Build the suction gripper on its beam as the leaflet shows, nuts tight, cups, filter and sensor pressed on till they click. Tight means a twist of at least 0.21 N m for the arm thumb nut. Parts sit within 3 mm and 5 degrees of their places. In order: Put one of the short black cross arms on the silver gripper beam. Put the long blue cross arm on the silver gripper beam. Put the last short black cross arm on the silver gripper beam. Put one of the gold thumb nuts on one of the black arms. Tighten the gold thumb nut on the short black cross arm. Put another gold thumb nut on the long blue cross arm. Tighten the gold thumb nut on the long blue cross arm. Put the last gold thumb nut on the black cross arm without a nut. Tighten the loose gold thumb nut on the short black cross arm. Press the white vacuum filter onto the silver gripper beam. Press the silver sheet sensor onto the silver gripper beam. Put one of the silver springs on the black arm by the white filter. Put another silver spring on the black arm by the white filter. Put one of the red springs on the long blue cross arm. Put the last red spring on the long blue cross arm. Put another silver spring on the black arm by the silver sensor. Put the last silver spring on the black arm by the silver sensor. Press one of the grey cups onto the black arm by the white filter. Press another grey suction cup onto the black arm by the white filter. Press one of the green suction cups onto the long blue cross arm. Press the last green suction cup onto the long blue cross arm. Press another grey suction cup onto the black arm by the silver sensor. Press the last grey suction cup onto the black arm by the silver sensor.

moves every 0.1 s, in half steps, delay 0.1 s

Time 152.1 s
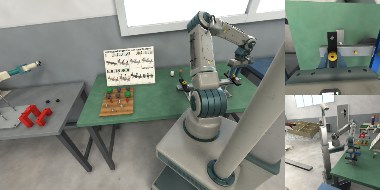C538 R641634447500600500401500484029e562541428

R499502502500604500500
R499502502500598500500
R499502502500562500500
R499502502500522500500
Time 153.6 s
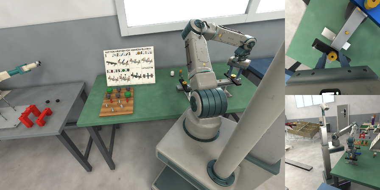C538 R641634447500600500431500572041e558549433

R500500500500440500500
R500500500500408500500
R500500500500394500500e513472482
R500500500500392500500
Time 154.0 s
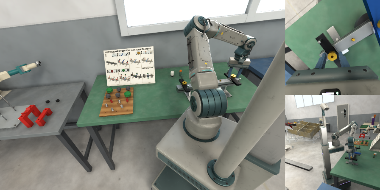C538 R641634447500600500405500531041e560545431

R498500499500392500500
R500500500500394500500
R500500500500394500500
R500500500500392500500
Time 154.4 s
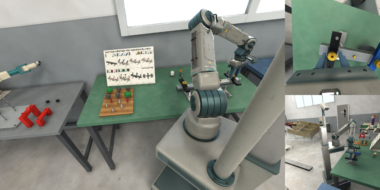C538 R641634447500600500411500454041e564539426

R501498498500392500500
R500498500500394500500e521476477
R500500500500394500500
R500500500500394500500
